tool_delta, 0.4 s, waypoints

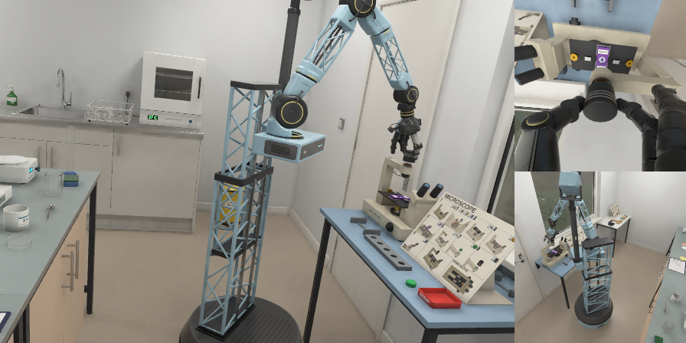R 758 318 1905, 31 95 7, -25 1 97, 48, tips 0 -36 175, 30 96 176, 0 35 178, -30 96 176. Base. Camera 683, 3 25 97, 99 -13 0

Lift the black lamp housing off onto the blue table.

R508504484500500500485t500532489i500499500m500451478r500500500 B500500500
